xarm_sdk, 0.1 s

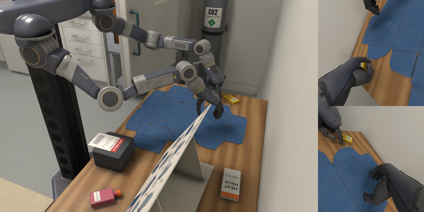R 651 62 872, -3 -2 -100, 91 40 -3, 52, tips 15 13 124, 21 80 125, 4 81 125, -12 81 122, -27 83 109. L 629 322 835, 0 24 -97, -83 55 13, 0, tips 33 -78 95, 29 -110 121, 5 -41 64, -10 -38 59, -22 -38 54. Base. Camera 792 -844 1507, -31 77 -56, 93 37 -1
right.set_servo_cartesian([651.2, 62.0, 871.7, -178.1, 0.3, 113.8])
right.set_gripper_position(462)
right.move_thumb(15.1, 13.2, 124.2)
right.move_index(21.0, 80.1, 125.5)
right.move_middle(4.0, 80.5, 124.9)
right.move_ring(-12.4, 81.2, 121.7)
right.move_little(-27.4, 83.0, 109.4)
left.set_servo_cartesian([628.7, 322.2, 835.0, 172.1, 11.5, -125.1])
left.set_gripper_position(0)
left.move_thumb(32.5, -77.9, 94.6)
left.move_index(28.6, -110.0, 121.3)
left.move_middle(5.4, -40.6, 64.2)
left.move_ring(-10.1, -37.6, 58.7)
left.move_little(-22.2, -37.5, 54.1)
base.move(0.0, 0.0, 0.0)

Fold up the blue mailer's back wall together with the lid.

right.set_servo_cartesian([673.9, 82.9, 847.5, -178.5, 0.0, 114.3])
right.set_gripper_position(463)
right.move_thumb(15.2, 13.0, 124.2)
right.move_index(21.0, 80.1, 125.6)
right.move_ring(-12.4, 81.3, 121.7)
left.set_servo_cartesian([628.7, 322.3, 835.0, 172.1, 11.6, -125.0])
left.move_thumb(32.3, -78.5, 94.9)
left.move_index(28.7, -109.8, 121.4)
left.move_middle(5.5, -40.6, 64.1)
left.move_ring(-9.9, -37.6, 58.4)
left.move_little(-22.0, -37.6, 54.0)
base.move(-0.1, -0.1, 0.0)
